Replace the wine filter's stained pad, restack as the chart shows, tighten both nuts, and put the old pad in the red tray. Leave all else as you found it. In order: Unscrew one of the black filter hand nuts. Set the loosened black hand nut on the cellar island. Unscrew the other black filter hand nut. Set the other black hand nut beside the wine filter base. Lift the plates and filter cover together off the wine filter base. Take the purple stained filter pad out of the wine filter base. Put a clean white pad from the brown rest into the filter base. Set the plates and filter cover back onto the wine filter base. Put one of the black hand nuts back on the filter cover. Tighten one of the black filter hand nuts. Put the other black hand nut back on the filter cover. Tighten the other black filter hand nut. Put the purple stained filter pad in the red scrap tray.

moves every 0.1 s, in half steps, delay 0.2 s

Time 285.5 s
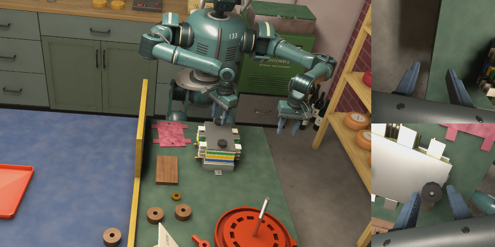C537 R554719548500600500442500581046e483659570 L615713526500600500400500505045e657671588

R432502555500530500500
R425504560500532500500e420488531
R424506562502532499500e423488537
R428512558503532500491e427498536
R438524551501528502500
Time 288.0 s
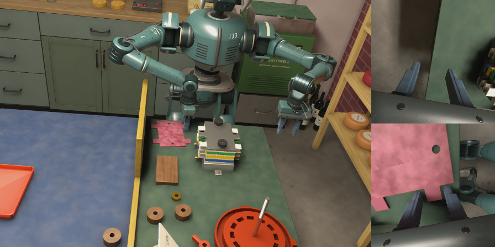C537 R524752572500600500485500599037e454672578 L615713526500600500400500505045e657671588

R500502500500500500480
hold
R500504497
hold
hold
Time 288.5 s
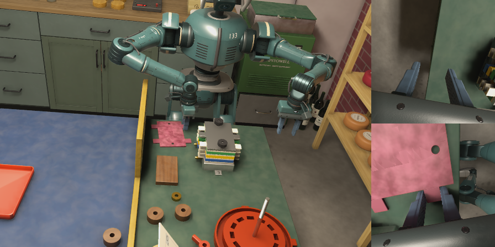C537 R524752573500600500484500599026e454672578 L615713526500600500400500505045e657671588

hold
R500494497
R500482497
R500468500
R500456500
R500438500
R500420500
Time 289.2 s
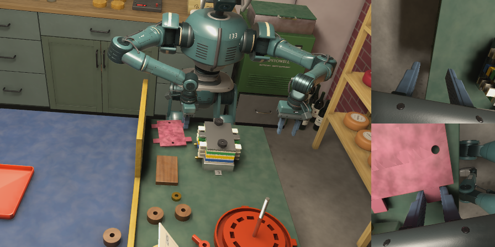C537 R524749572501600500485500599025e453670579 L615713526500600500400500505045e657671588

R500402500e492448516
R501392502501500502500e498440517
R501390502e496446518
R498390501e498450520
R498390501e499452521
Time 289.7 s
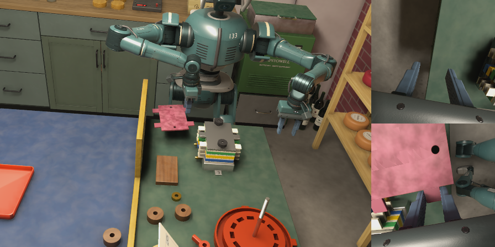C537 R524727572500600500485500599025e451659583 L615713526500600500400500505045e657671588

R500390500e503452520
R502402499
R502414499
R500440500
R500464500
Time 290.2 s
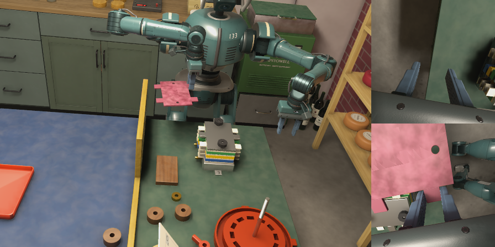C537 R524698572500600500485500599025e451646588 L615713526500600500400500505045e657671588

R500484500
hold
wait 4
R500502500
hold
hold
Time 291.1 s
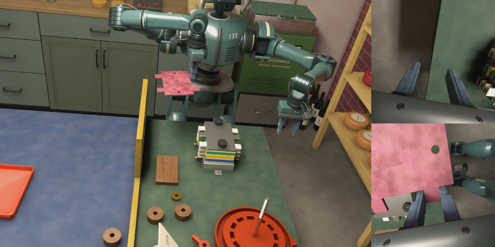C537 R524689572500600500485500599025e452643589 L615713526500600500400500505045e657671588

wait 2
B499497502
B498494505
B497490508
B497487510
B496484513
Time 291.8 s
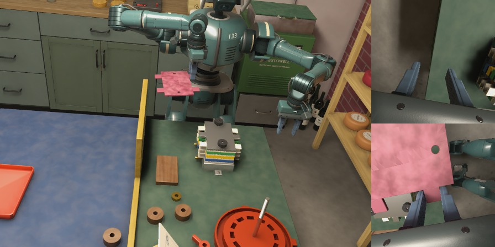C537 R523689572500600500484500599025e451643589 L615713527499600500400499504045e657671589

B495482515
B494479517
B494476519
B493473522
R499500498 B493471524
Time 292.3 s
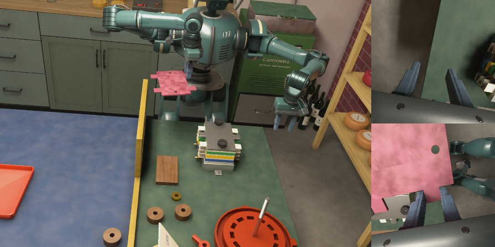C537 R519689573500600500479500598025e446643586 L612713532499600500400499499045e651671596

B492469525
B491467526
B491465528
B491463529
B491462531
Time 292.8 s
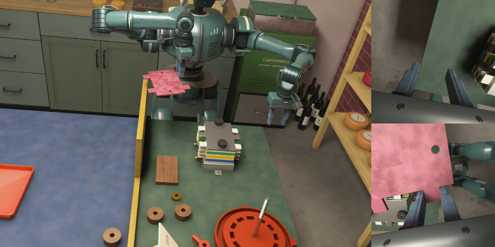C537 R511689574500600500471500596025e437643580 L607713541499600500400499490045e641671608

B490460532
B490460532
B490460532
B490460533
B490459533
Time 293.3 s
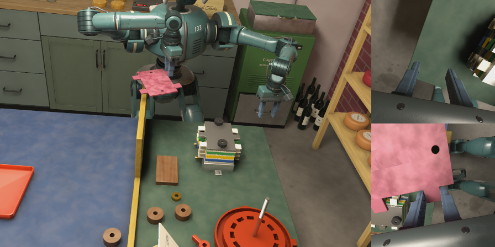C537 R500689574500600500460500592025e426643571 L600713552500600499402499479045e625671623

B490459533
B490460532
B490461531
B490461531
B490463530
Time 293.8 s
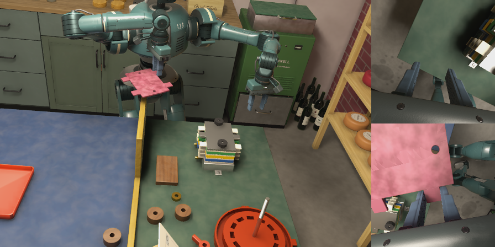C537 R489689572500600500449500586025e415643561 L590713563500600499405500467045e607671636

B491465528
B491466527
B492468526
B493471524
B493473522
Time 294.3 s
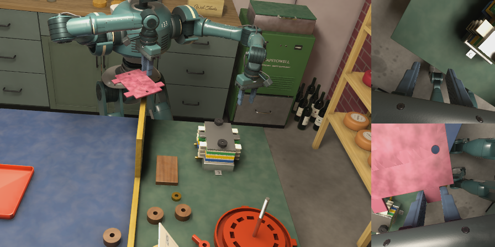C537 R479689570500600500440500580025e407643551 L581713572500600499410499457045e589671646

B493475520
B494478518
B495480516
B496483514
B496486511
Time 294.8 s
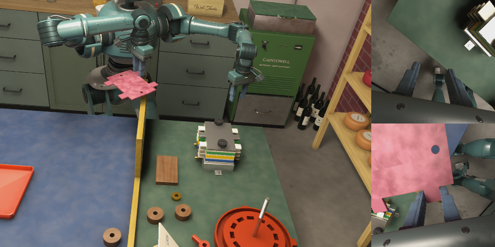C537 R471689567500600500434500575025e402643543 L573713577500600499413500450045e576671652

B497490508
B498493506
B499496503
hold
hold
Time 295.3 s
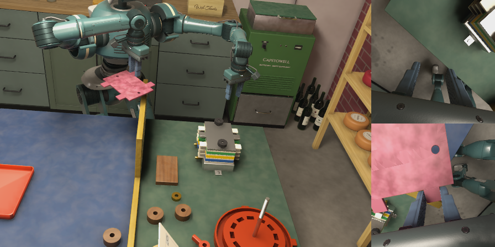C537 R468689566500600500431500572025e400643539 L569713580500600499415500447045e569671655

hold
R494500492500502500500
R483500481500506500500
R466502463500512500500
R451502447500516500500
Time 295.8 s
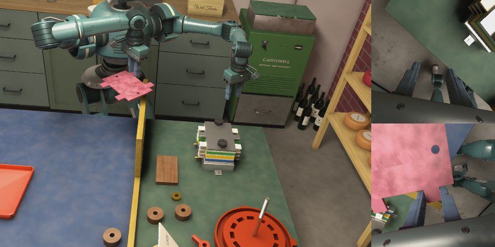C537 R467689565500600500432500573025e399644538 L569713580500600499415500447045e569671655

R439504434500522500500
R429504421498524501500
R426508418498524501500e419532512
R425512416498524501500e422532517
R428518420500522500500e432536517
